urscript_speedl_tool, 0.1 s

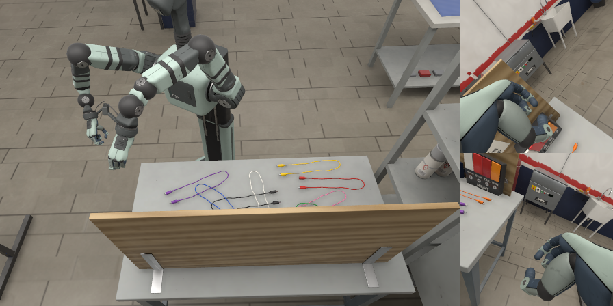R -623 1093 879, 41 91 -10, -24 0 -97, 10, tips 14 24 91, 15 55 92, 5 37 63, -9 34 56. L -383 791 545, -24 97 5, 21 0 98, 10, tips 15 -24 91, 15 -55 92, 5 -36 62, -9 -34 56. Base. Camera 1247, -2 81 59, 100 3 0

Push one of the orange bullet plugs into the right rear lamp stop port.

speedl(in_tool([0.000, 0.000, 0.000, 0.00, 0.00, 0.00]), a=5) # right
rq_move(224) # right
set_thumb([0.000, 0.000, 0.000]) # right
set_index([0.000, 0.000, 0.000]) # right
set_middle([0.000, 0.000, 0.000]) # right
set_ring([0.000, 0.000, 0.000]) # right
speedl(in_tool([-0.134, -0.018, 0.273, 0.11, 0.29, -0.26]), a=5) # left
rq_move(225) # left
set_thumb([0.000, 0.000, 0.000]) # left
set_index([0.000, 0.000, 0.000]) # left
set_middle([0.000, 0.000, 0.000]) # left
set_ring([0.000, 0.000, 0.000]) # left
set_base([0.000, 0.000, 0.00])
